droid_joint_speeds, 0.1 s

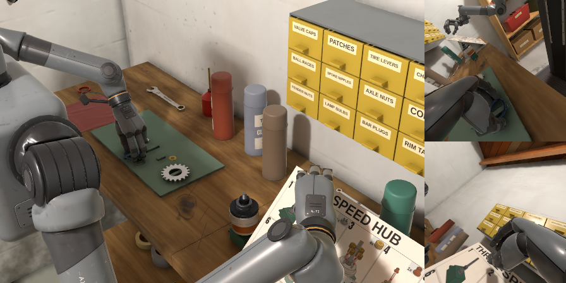R joints -10 22 41 120 109 -71 -56, 472 -359 1131, 62 55 -56, 40 39 83, 12, tips 17 32 124, 25 61 124, 6 61 124, -14 61 121. L joints 27 87 -50 117 115 -51 -71, 419 271 924, 0 1 -100, 1 100 1, 40, tips 17 -20 123, 26 -78 124, 6 -76 124, -13 -41 63. Torso joints 752. Base. Camera -139 -918 1780, 48 68 -54, 80 -60 -5

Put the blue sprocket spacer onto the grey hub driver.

[0.00, 0.00, 0.01, 0.00, 0.01, -0.01, 0.00, 0.87, 0.000, 0.000, 0.000, 0.000, 0.000, 0.000, 0.000, 0.000, 0.000, 0.000, 0.000, 0.000, 0.00, 0.06, 0.04, 0.06, 0.04, -0.01, 0.02, 0.73, 0.000, 0.000, 0.000, 0.000, 0.000, 0.000, 0.000, 0.000, 0.000, 0.000, 0.000, -0.018, 0.000, 0.000, 0.000, 0.00]
